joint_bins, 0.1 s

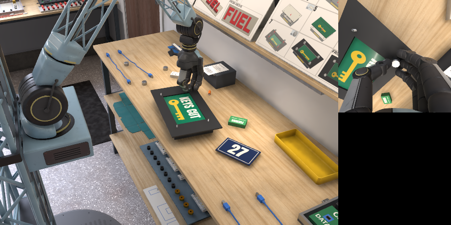R joints -4 33 18 109 -15 41 -1, 654 195 78, 0 0 -100, 85 53 0, 20, tips 0 -19 175, 30 13 176, 0 24 179, -30 13 176. Torso joints 487. Camera 99 -1019 869, 29 77 -57, 93 -37 -2

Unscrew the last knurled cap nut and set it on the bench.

134 130 137 128 120 130 97 8 128 127 128 128 128 128 128 128 128 128 129 128 128
